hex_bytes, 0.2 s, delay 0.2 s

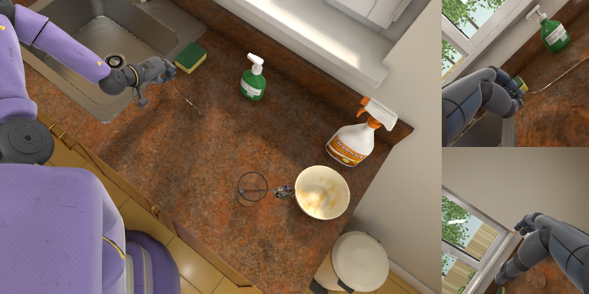R 106 591 -37, -20 -12 97, 98 3 20, 83, tips 17 -11 104, 26 92 107, 7 92 107. L -114 875 606, 29 91 30, -64 42 -65, 0, tips 17 -33 104, 26 -47 105, 7 -47 105. Camera 1836, 6 92 39, 100 -6 0

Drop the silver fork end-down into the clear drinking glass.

8008008008008008000008008008008008008008008008007FE80C803800800800FFF800800800800800800800800800
